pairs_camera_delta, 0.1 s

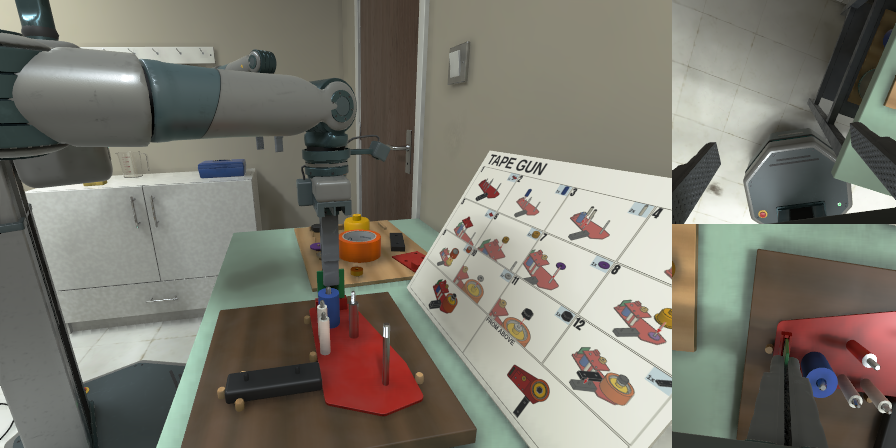R -9 84 560, 3 95 30, 16 29 -94, 2. L -224 -258 1164, 3 95 30, 60 22 -77, 128. Base. Camera 334, -3 -95 -30

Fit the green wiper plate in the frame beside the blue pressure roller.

R: position x=+0 y=+7 z=+3 rotation rx=+0.2 ry=+0.0 rz=-0.1 grip=-1 | L: position x=+0 y=+0 z=+0 | base forward=+0 left=+0 turn_left=+0.0
